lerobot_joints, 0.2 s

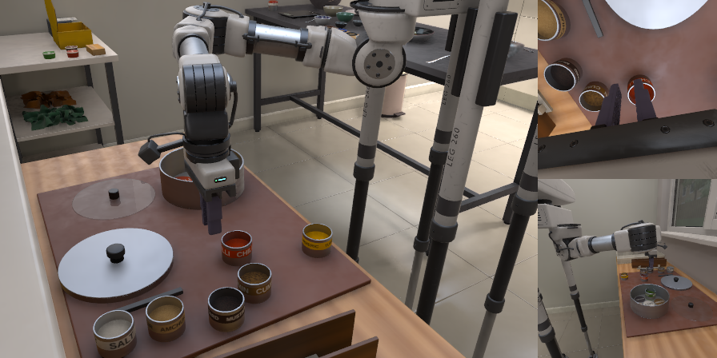R joints 31 98 -89 109 -82 88 -102, 673 188 109, -1 -1 -100, 0 -100 1, 20. Torso joints 631. Base. Camera 857 804 534, -37 -80 -48, -91 41 1
{"j1.pos": 31.3, "j2.pos": 97.7, "j3.pos": -89.4, "j4.pos": 109.1, "j5.pos": -82.3, "j6.pos": 88.5, "j7.pos": -102.2, "grip.pos": 18, "t1.pos": 631.2, "forward.pos": 0.0, "left.pos": 0.0, "turn_left.pos": 0.0}

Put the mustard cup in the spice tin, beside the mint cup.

{"j1.pos": 22.8, "j2.pos": 97.4, "j3.pos": -90.4, "j4.pos": 102.3, "j5.pos": -82.8, "j6.pos": 88.1, "j7.pos": -100.7, "grip.pos": 18, "t1.pos": 631.2, "forward.pos": 0.0, "left.pos": 0.0, "turn_left.pos": 0.0}
